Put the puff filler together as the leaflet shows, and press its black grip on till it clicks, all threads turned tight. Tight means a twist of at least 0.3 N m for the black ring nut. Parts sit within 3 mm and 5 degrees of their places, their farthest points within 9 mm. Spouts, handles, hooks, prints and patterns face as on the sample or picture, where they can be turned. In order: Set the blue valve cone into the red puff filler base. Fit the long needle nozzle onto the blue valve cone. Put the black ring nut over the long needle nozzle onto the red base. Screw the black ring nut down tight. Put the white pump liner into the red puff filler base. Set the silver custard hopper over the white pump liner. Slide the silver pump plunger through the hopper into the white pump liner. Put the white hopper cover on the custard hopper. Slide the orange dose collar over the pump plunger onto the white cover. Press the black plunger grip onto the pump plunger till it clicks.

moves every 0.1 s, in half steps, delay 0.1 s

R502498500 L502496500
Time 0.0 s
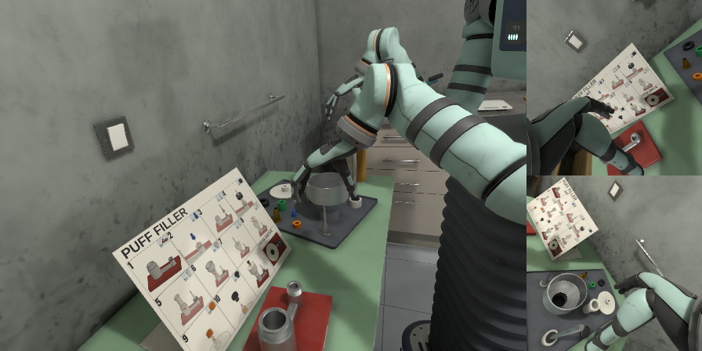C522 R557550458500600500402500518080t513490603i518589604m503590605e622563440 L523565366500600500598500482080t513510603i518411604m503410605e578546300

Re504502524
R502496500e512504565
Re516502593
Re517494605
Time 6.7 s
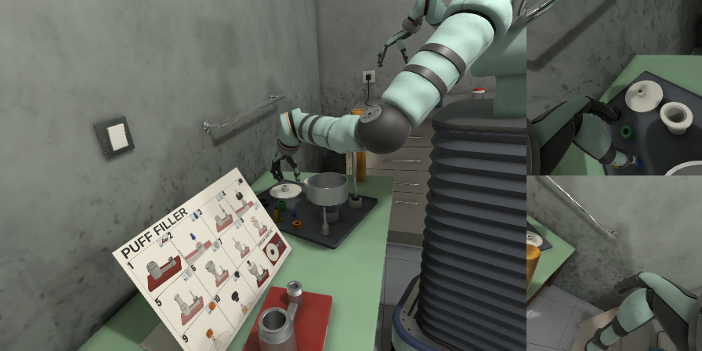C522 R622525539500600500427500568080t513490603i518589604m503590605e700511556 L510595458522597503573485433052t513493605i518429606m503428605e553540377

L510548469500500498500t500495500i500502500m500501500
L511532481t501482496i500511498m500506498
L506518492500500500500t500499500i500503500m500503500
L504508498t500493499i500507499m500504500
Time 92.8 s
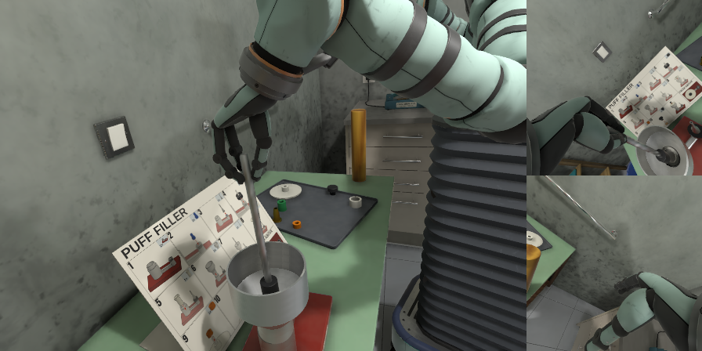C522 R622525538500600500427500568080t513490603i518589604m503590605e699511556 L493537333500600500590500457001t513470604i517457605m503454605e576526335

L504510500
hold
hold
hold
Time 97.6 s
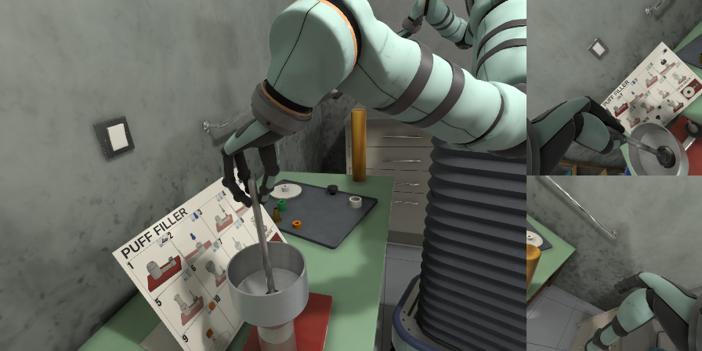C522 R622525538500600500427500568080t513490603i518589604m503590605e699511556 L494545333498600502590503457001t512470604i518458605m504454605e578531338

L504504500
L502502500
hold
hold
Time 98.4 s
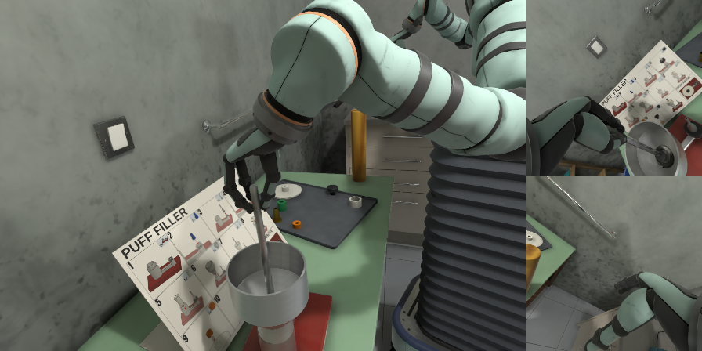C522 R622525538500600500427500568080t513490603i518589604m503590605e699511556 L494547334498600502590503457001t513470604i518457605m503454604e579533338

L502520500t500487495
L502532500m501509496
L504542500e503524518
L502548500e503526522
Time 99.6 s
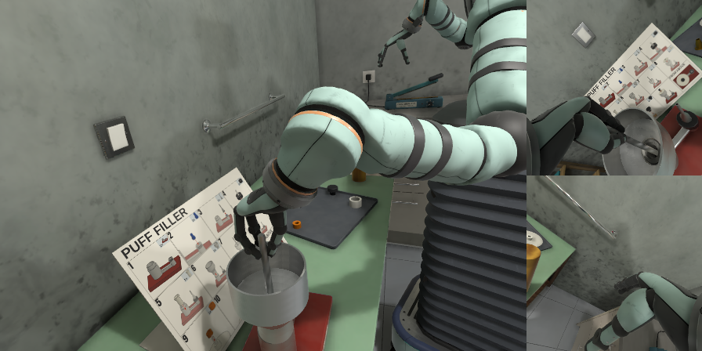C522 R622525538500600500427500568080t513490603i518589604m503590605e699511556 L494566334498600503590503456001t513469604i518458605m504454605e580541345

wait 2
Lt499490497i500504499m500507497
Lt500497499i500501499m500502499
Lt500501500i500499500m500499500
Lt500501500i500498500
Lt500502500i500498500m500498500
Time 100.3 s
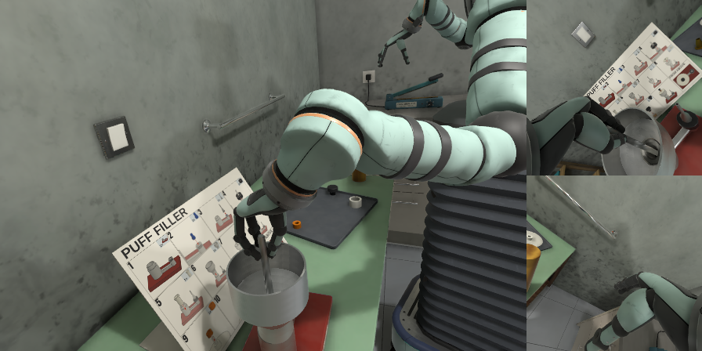C522 R622525538500600500427500568080t513490603i518589604m503590605e699511556 L494566334498600503590503456002t513470604i518457605m503454605e580541345

L502494498t500502500i500497500m500498500
L502478498t500506500i500492500m500493500
L504460500t500509500i500486500m500490500
L504454504t500507500i500489500m500492500
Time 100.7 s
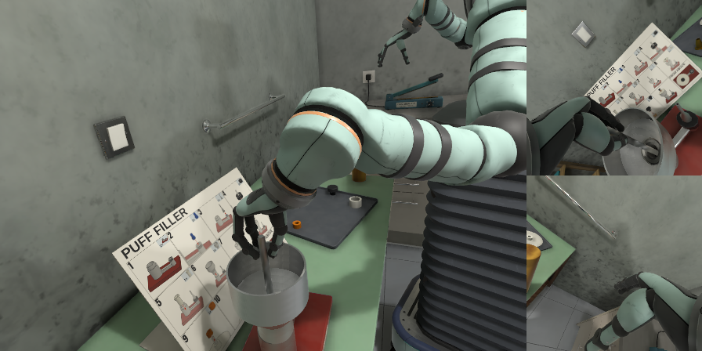C522 R622525538500600500427500568080t513490603i518589604m503590605e699511556 L494565334498600502590503456008t513473604i518454605m503450605e580541345

L505456514t500503500
L509460541e506502500
L514464567
L516470589
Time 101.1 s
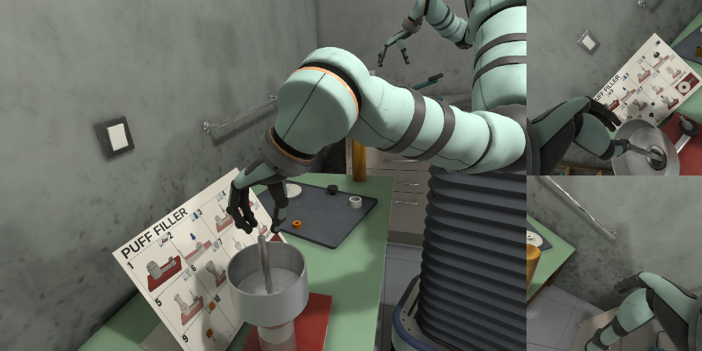C522 R622525538500600500427500568080t513490603i518589604m503590605e699511556 L495556338498600502590503456024t513479604i518443605m503442605e581539343

L518476599t499503501i500496500m500497500
L516480603t499509501i500491500m500491500e501516514
L515484605t500511500i500489500m500489500e495516520
L513488607502502500500e491512519
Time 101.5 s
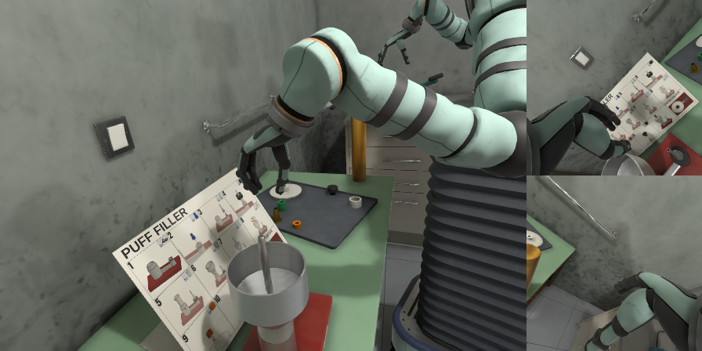C522 R622525538500600500427500568080t513490603i518589604m503590605e699511556 L498551358498600502590503456029t513482605i518439605m503439605e583542344

L513492605502504500500t500505500e485510521
L513496605502506498500e480510525
L511498607500506498500e474510528
L509502607500506500500e472512534
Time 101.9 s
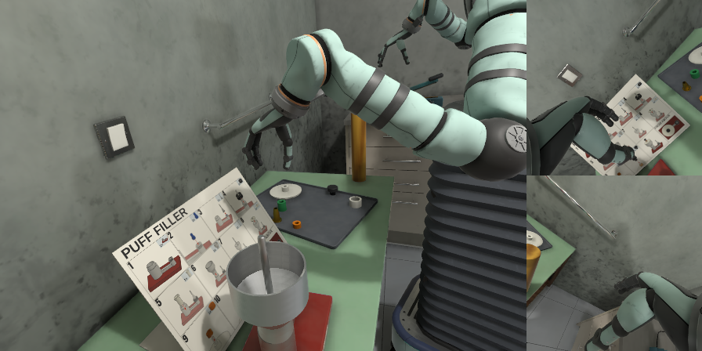C522 R622525538500600500427500568080t513490603i518589604m503590605e699511556 L501550382498600502589502454046t513490605i518432605m503431605e580545349

L509508605502506500500e473514540
L508510603502506500500e473516546
L508512603500506500500e473516552
L508518603500506500500e474516556
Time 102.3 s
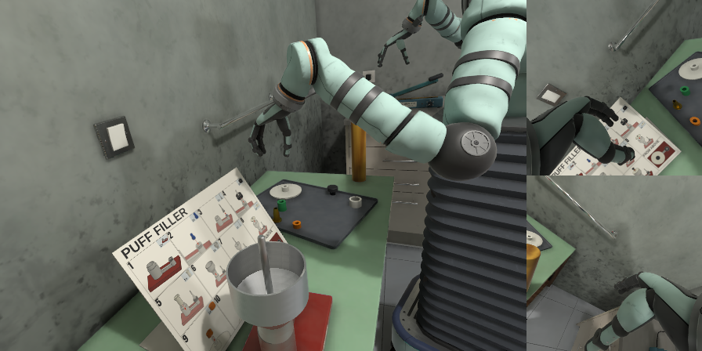C522 R622525539500600500427500568080t513490603i518589604m503590605e699511556 L502552405499600501587502450047t513491605i518431605m503431605e574547358

L506522601502506500500e480518561
L506528599502506500500e484518563
L506532599500506500500e486516565
L504536596500506500500e490514565
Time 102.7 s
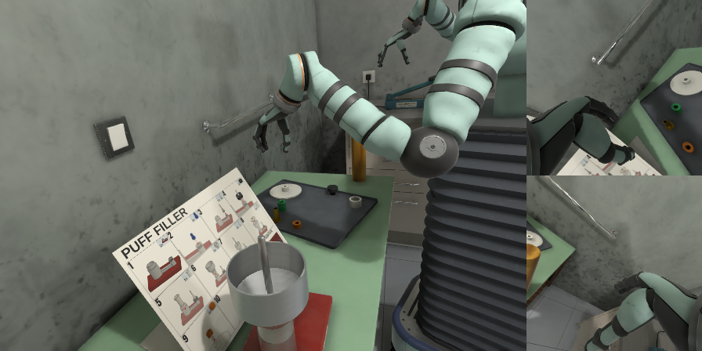C522 R622525539500600500427500568080t513490603i518589604m503590605e699511556 L503558428499600501585502447047t513491605i518431605m503431605e569551371

L504538594500506500500
L506544593500506500500
L506548591502506500500
L505552586502506500500
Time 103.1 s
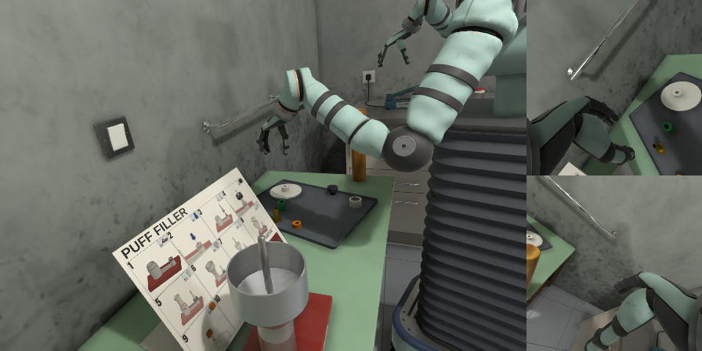C522 R622525539500600500427500568080t513490603i518589604m503590605e700511556 L503567449500600500582500443047t513491605i518431605m503431605e567554385

L507556585500506500500
L507560583500506500500
L507562581500506500500
L509564577502506500500
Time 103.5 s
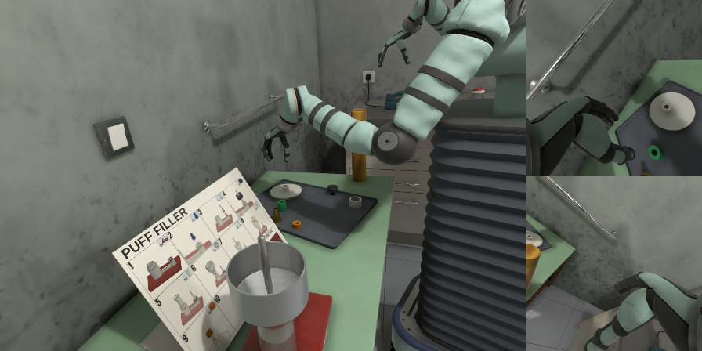C522 R622525539500600500427500568080t513490603i518589604m503590605e700511556 L504580469500600500579500439047t513491605i518431605m503431605e566554397

L511568575502504500500
L514570571502504500500
L514568563
L511562549500502500500
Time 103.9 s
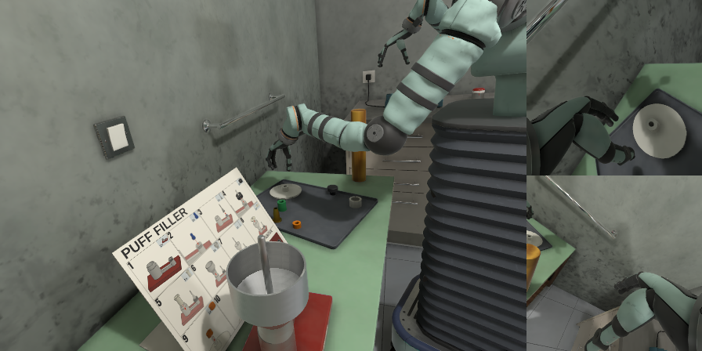C522 R622525539500600500427500568080t513490603i518589604m503590605e700511556 L506595486500600500577500436047t513491605i518431605m503431605e566552410

L510552537500502500500
L507536520
L504522506
L502510498
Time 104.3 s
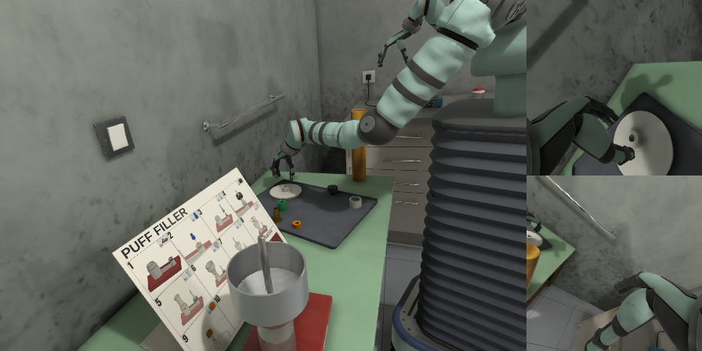C522 R622525539500600500427500568080t513490603i518589604m503590605e700511556 L508607495500600499576499435047t513491605i518431605m503431605e566550419

hold
hold
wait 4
L498498498
hold
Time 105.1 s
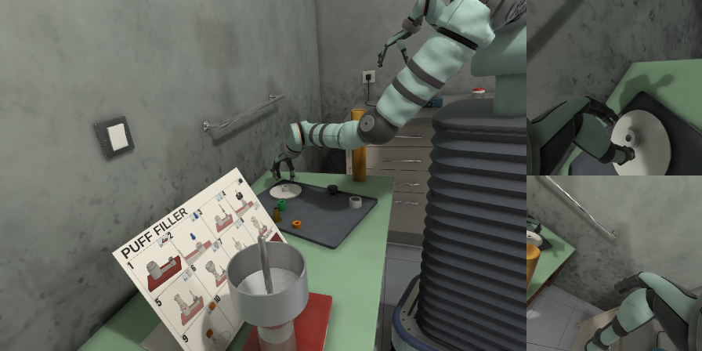C522 R622525539500600500427500568080t513490603i518589604m503590605e700511556 L508608495500600500576500435047t513491605i518431605m503431605e566550419

hold
hold
L500510498t500495500i500505500m500505500
L500522498i500503500m500502499
L500528498t500497500i500502500m500502500
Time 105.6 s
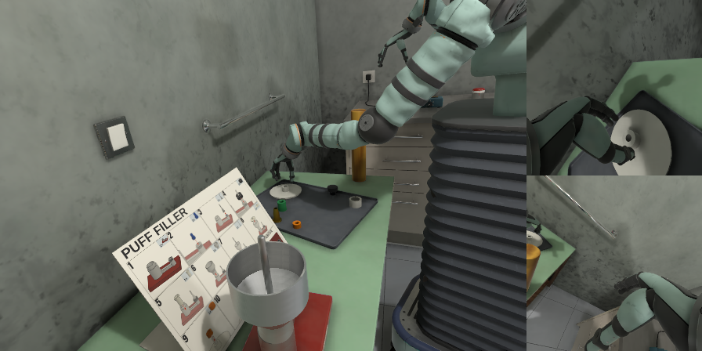C522 R622525539500600500427500568080t513490603i518589604m503590605e700511556 L508610495501600500576499435045t513490605i518432605m503432605e566549420

L500530498t500495500i500505500m500505500
L500524498t500490499i500510500m500511500
L500516498t500488500i500511500m500512500
Lt500497500i500501500m500501500
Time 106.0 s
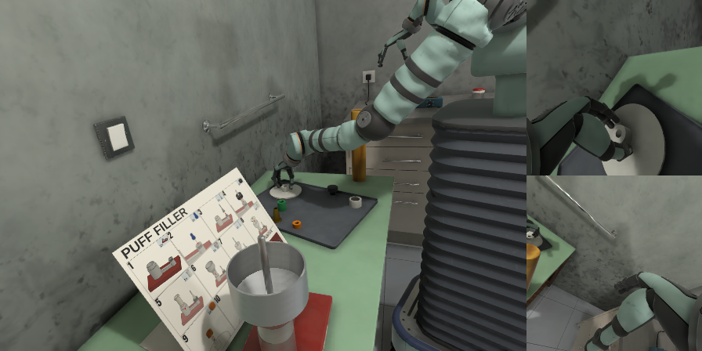C522 R622525539500600500427500568080t513490603i518589604m503590605e700511556 L508616495501600500576499435033t513484605i518438605m503438605e566548423

Lt500494498i500503499m500500499
Lt501491497i499505498m500500499
hold
Lt501495499i500504499
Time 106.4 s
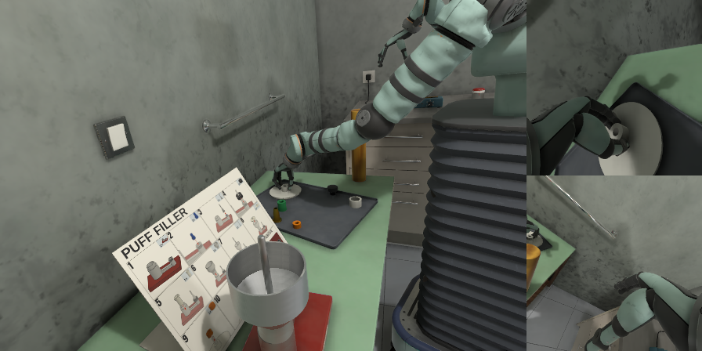C522 R623525539500600500427500568080t513490603i518589604m503590605e700511556 L508618495500600500576500435022t513477604i518443605m503442605e565548423

Lm500502500
hold
hold
L502478498
L502458494
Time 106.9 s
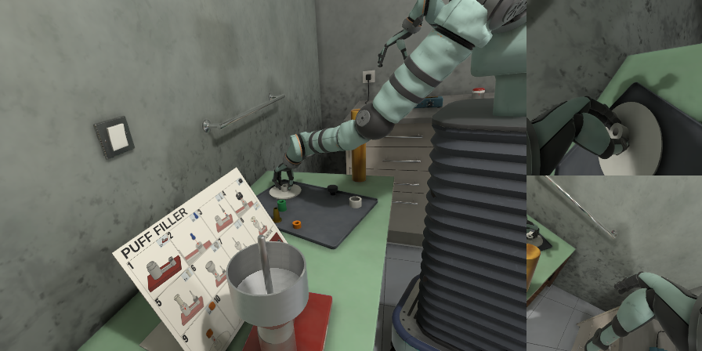C522 R622525539500600500427500568080t513490603i518589604m503590605e700511556 L508618495500600500576500435021t513477604i518443605m503443605e565548423

L499446478
L499442460
L496438438500494500500t500493499i499506499m500503499
L493436419500488500500t500492498
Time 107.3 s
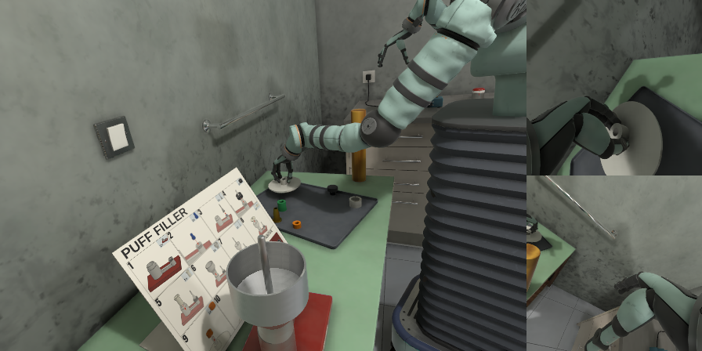C522 R622525539500600500427500568080t513490603i518589604m503590605e700511556 L508607491500600500576500435021t513477604i518443605m503443605e567551415

L494438411500484500500
L494442409500482500500t500491498i500507499m500503499
L494444407500480500500e512512439
L494446405500480500500e514508445
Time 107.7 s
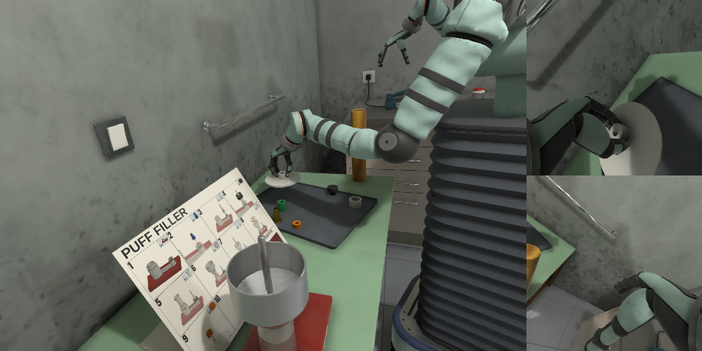C522 R622525539500600500427500568080t513490603i518589604m503590605e700511556 L506594473500600500583500444020t513476604i518443605m503443605e570556401

L494446405498478500500e517508453
L496448406498476498500
L496450404500474498500
L494450403500472500500
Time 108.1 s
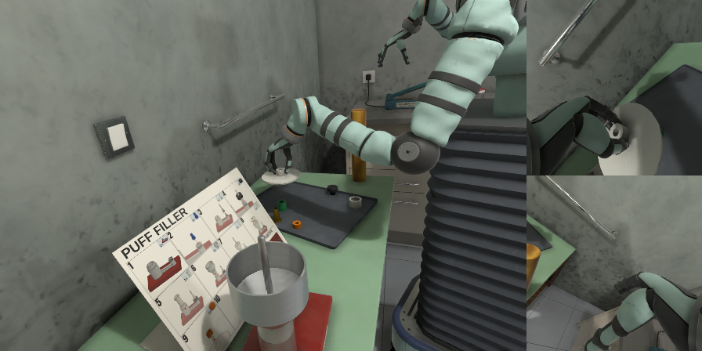C522 R622525539500600500427500568080t513490603i518589604m503590605e700511556 L505583452500600500591500458020t512477604i518444605m503443605e574558389

L494452403498472500500
L494454403498472500500
L494456401500470500500
L494456401500470498500
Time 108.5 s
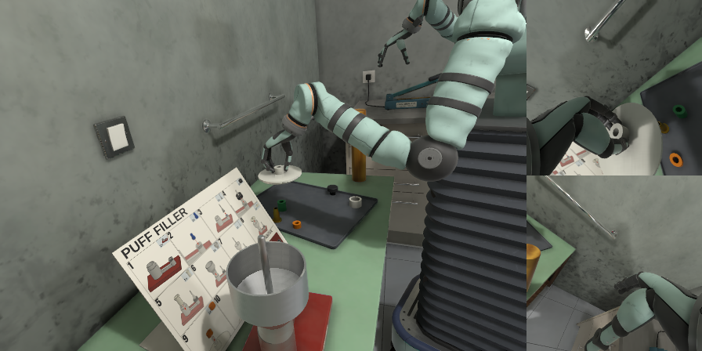C522 R622525539500600500427500568080t513490603i518589604m503590605e700511556 L504573431500600500598500478020t512477604i518444605m503443605e578559382

L494458401498470498500
L494460401498470500500
L494460399500472500500e500494476
L494460399500472500500e496490476
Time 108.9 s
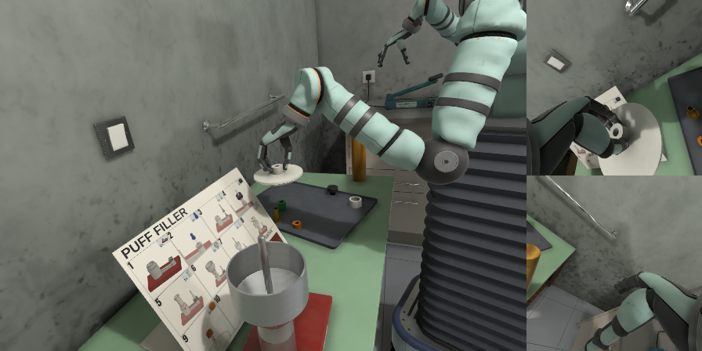C522 R622525539500600500427500568080t513490603i518589604m503590605e699511556 L503564410500600500600500500020t512477604i518444605m503443605e580559378

L492462399498470500500
L492466399498470500500
L490468397500472500500
L490468397500474500500
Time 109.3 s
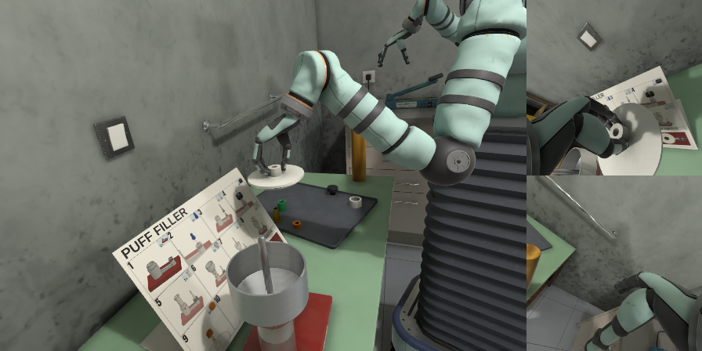C522 R622525538500600500427500568080t513490603i518589604m503590605e700511556 L501556388500600501598500521020t512477604i518444605m503443605e579557373

L488470397498476498500
L488474397498476500500
L486476397500476500500e489476459
L487480395500478500500
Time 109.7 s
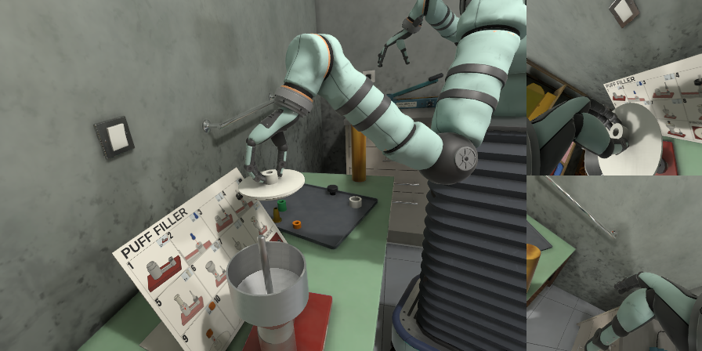C522 R622525538500600500427500568080t513490603i518589604m503590605e699511556 L499550365500600500592500539020t512477604i518444605m503443605e576554367

L486484397500480500500
L484490403500482500500
L485500417498486502500
L490506433498490502500
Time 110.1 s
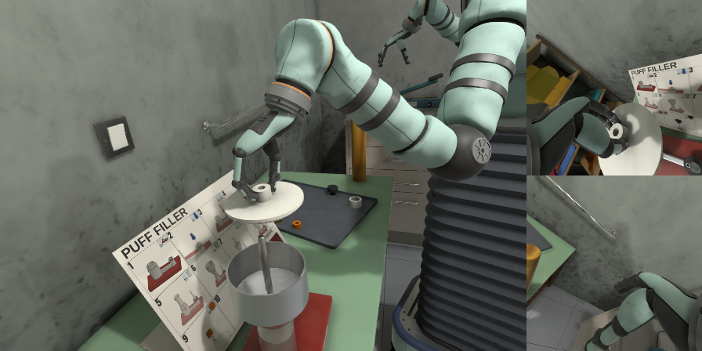C522 R622525538500600500427500568080t513490603i518589604m503590605e699511556 L495547343501600501585499552020t512477604i518444605m503443605e574547358

L495510460
L497512480
L501506492498498500500
hold
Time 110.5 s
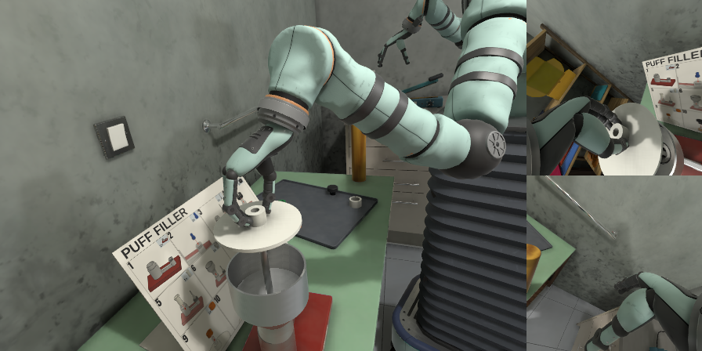C522 R622525538500600500427500568080t513490603i518589604m503590605e699511556 L493550333500600501583499556020t512477604i518444605m503443605e575545354

hold
hold
hold
hold
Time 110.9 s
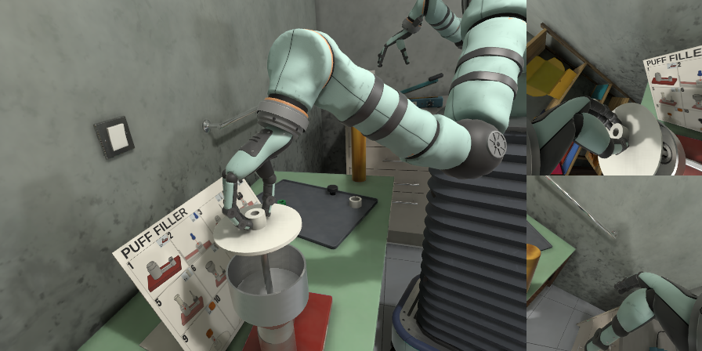C522 R622525538500600500427500568080t513490603i518589604m503590605e699511556 L493551333501600500583500556020t512477604i518444605m503443605e575545353

hold
L504494502
hold
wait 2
L504498500502500502500
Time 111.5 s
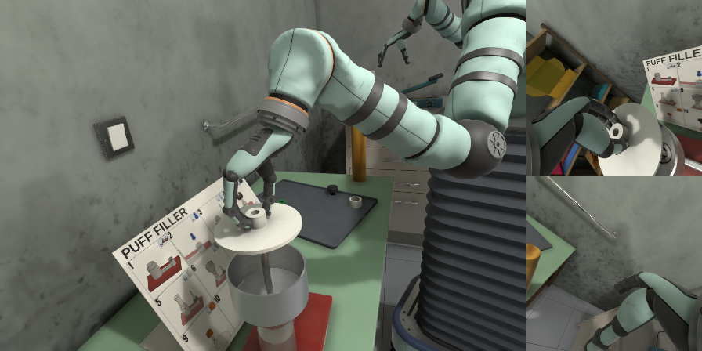C522 R622525538500600500427500568080t513490603i518589604m503590605e699511556 L493550333501600500583500556020t512477604i518444605m503443605e575545354

L506500502502500504500
L506504502502500504500
L506506502
L504506500
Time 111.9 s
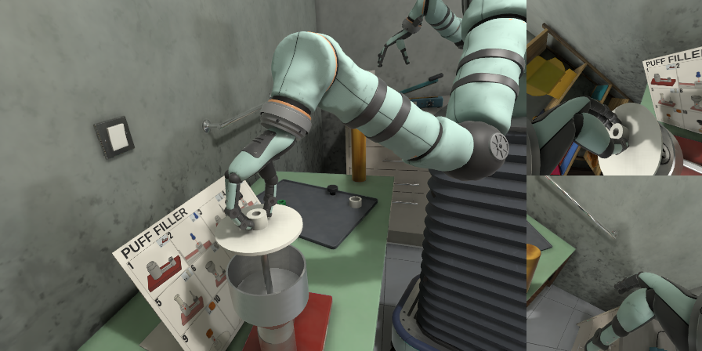C522 R622525538500600500427500568080t513490603i518589604m503590605e699511556 L494551334498600501583501556020t512477604i518444605m503443605e576546354

L502506500
L502506500
L504506500
L504504500
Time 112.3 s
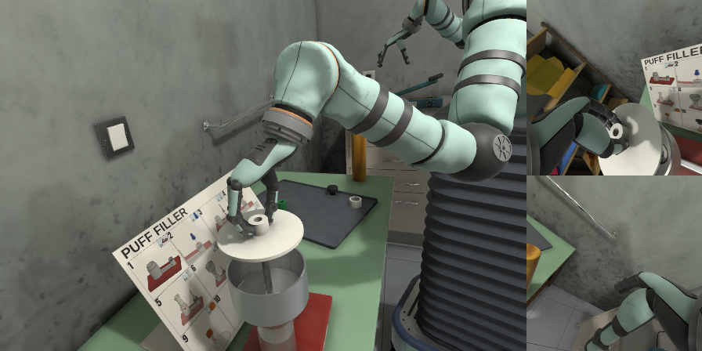C522 R622525538500600500427500568080t513490603i518589604m503590605e699511556 L494554334498600501582501557020t512477604i518444605m503443605e577547354

hold
hold
hold
L502502500
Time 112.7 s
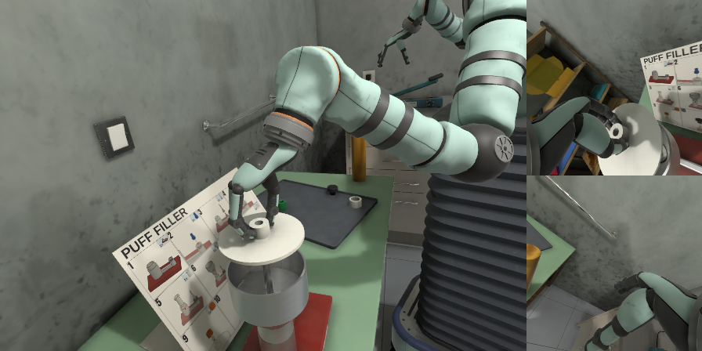C522 R622525538500600500427500568080t513490603i518589604m503590605e699511556 L494555334498600501583501556020t512477604i518444605m503443605e578547354

L502512500502500500500
L502522500
L502528498
L504530498t501492498i499507498m501504499
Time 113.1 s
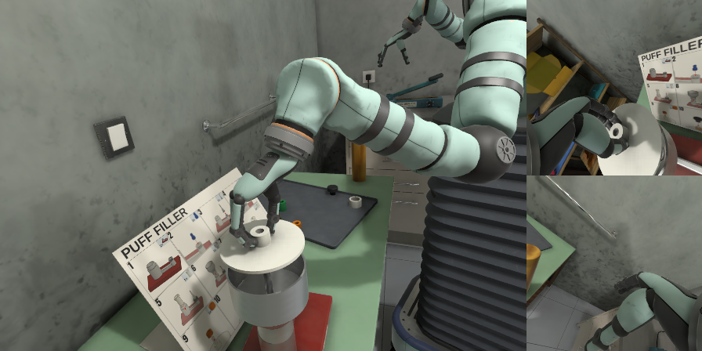C522 R622525538500600500427500568080t513490603i518589604m503590605e699511556 L494559334499600502583500556020t512477604i518444605m503443605e579548354

L504528498
L504522498
L502516500
L502510500
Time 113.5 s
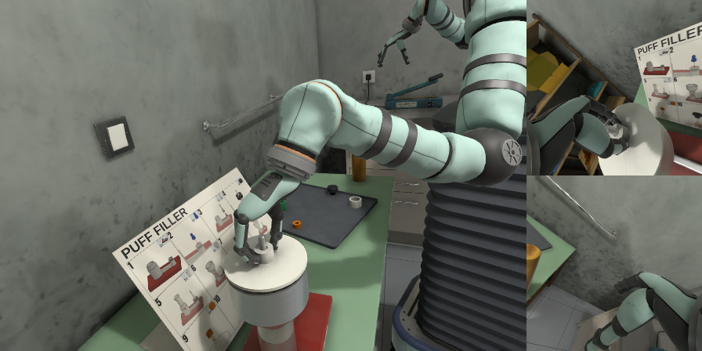C522 R622525538500600500427500568080t513490603i518589604m503590605e699511556 L494566334499600502583500557020t513477604i518444605m504444605e582549355

L502504500
hold
hold
Lt501493499i500505499m500502499
Lt500498500i500502500m500501500
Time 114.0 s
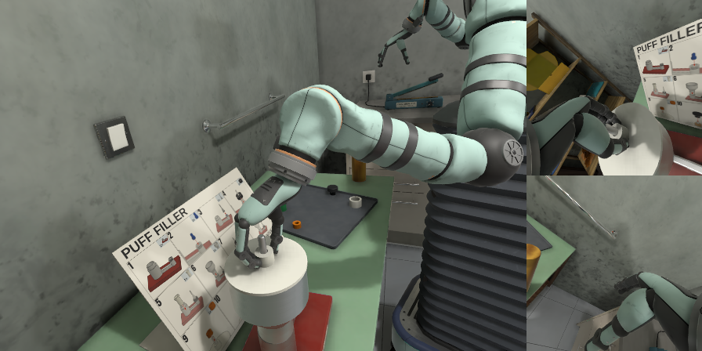C522 R622525538500600500427500568080t513490603i518589604m503590605e699511556 L494567333498600502582500557020t512477604i518444605m504444605e582550355

Lt500501500i500499500m500499500
Lt500502500i500499500m500499500
Lt500502500i500498500m500498500
L502494500t500503500i500498500m500498500
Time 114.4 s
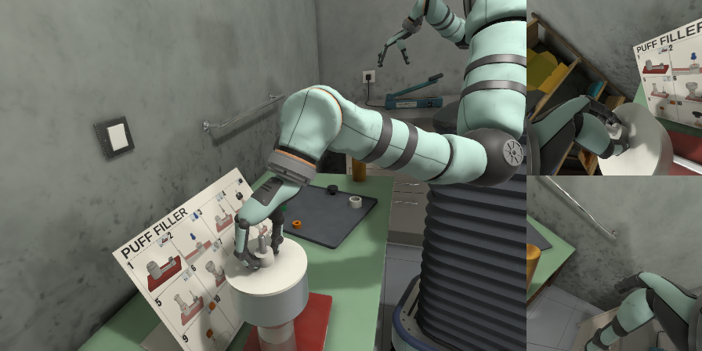C522 R622525538500600500427500568080t513490603i518589604m503590605e699511556 L494567333498600502583500557023t512478604i518442606m503442605e582550355

L502480500t500506500i500494500m500494500
L502466504500502502500t500508500i500493500m500493500
L492466524500506502500
L485474549500510500500
